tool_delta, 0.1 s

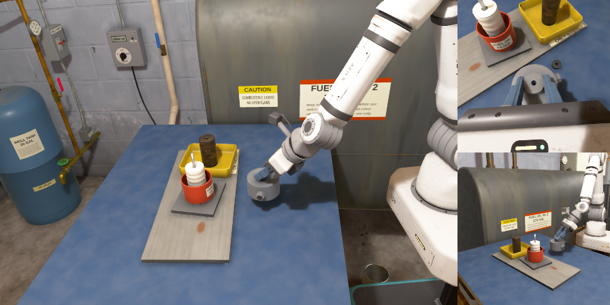R 37 574 767, -56 73 39, 57 0 82, 33. Camera 679, -5 55 83, 100 9 0

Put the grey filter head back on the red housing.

R541498462500501500467
